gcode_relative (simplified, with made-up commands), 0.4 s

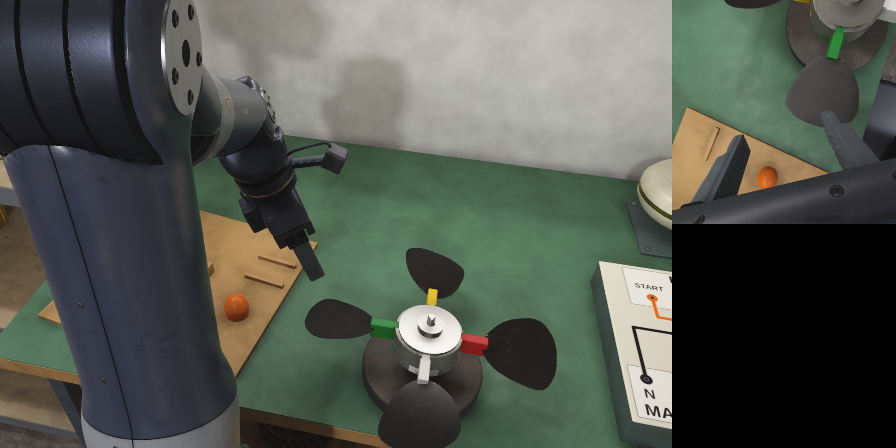R 404 105 181, 24 -22 -95, -65 -76 1, 70. Base. Camera -50 -201 692, 66 38 -65, 51 -86 2

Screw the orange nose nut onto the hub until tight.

G91 G1 X-15.1 Y78.3 Z-66.1 A7.4 B9.3 C9.3 S70.4
